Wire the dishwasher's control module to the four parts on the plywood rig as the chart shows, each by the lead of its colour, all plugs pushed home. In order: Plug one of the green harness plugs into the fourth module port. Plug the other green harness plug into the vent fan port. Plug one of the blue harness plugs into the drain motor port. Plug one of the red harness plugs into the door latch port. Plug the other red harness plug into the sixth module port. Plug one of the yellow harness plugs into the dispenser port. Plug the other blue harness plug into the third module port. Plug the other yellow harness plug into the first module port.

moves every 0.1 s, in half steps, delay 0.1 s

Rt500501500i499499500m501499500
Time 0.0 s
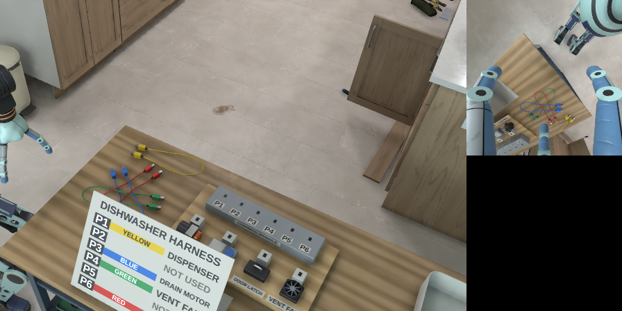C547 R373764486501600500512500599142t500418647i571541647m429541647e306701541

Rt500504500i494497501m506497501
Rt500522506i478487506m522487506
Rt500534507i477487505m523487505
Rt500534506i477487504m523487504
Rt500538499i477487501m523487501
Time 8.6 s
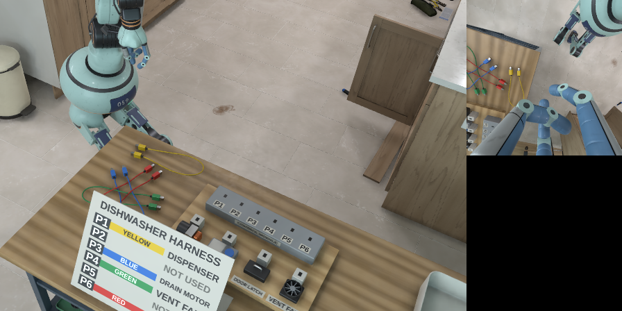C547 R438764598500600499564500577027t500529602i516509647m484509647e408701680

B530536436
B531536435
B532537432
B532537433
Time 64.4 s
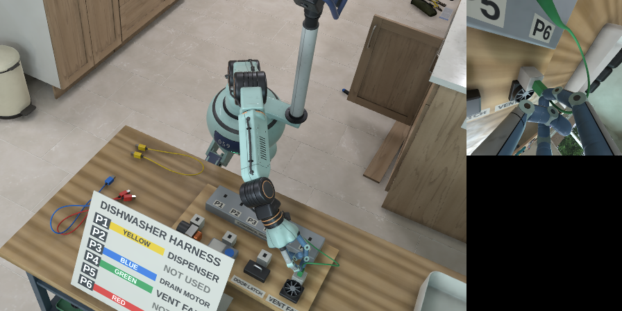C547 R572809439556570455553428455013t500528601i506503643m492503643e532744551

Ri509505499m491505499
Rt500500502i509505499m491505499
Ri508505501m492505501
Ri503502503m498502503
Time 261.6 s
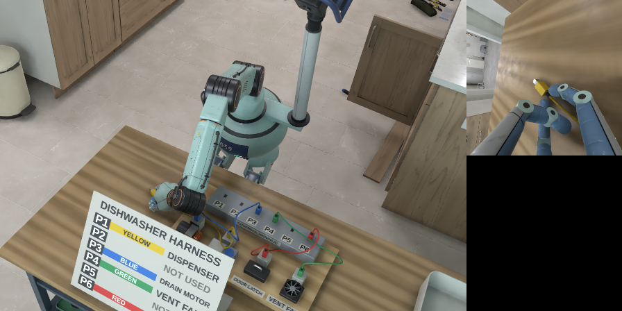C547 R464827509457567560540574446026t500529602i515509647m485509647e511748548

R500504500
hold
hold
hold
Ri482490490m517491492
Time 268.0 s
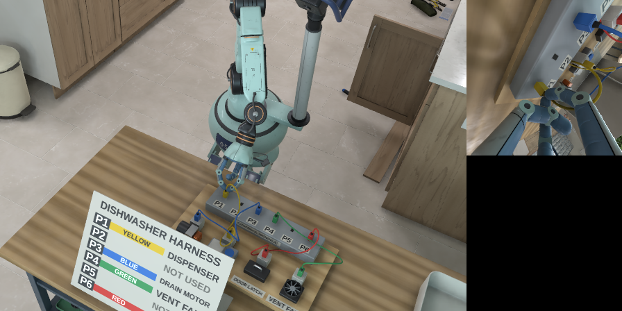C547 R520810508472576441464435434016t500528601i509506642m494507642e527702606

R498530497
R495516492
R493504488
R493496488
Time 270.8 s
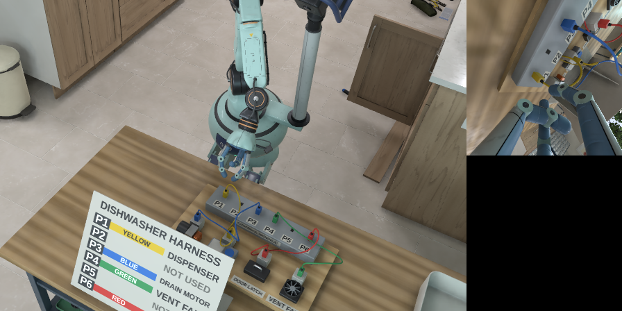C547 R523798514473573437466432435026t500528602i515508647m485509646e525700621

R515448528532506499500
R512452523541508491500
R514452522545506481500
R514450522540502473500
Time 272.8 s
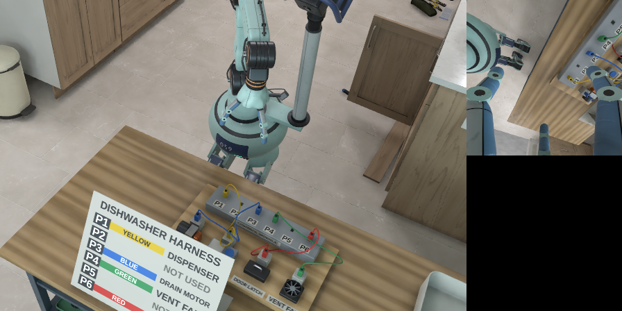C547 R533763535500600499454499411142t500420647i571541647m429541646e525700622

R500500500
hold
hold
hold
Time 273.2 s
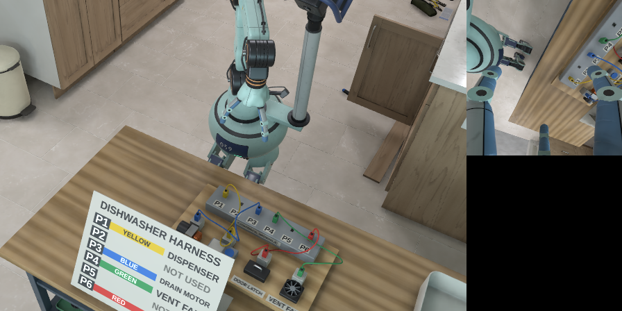C547 R533762535500600500454500411142t500418647i571541646m429541646e526700622

hold
hold
hold
hold
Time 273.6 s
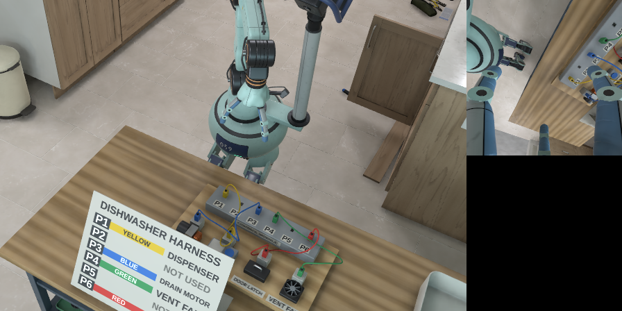C547 R533762535500600500454500411142t500418647i571541646m429541646e526700622

hold
hold
hold
hold
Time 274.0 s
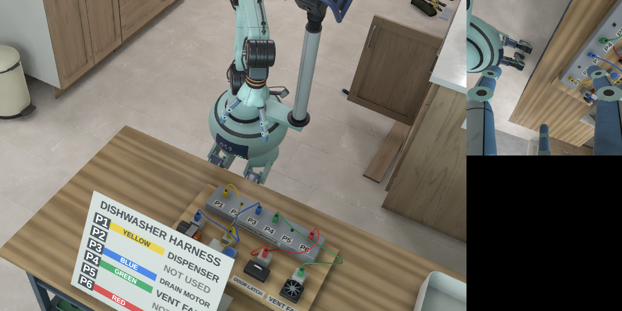C547 R533762535500600500454500411142t500418647i571541646m429541646e526700622

done
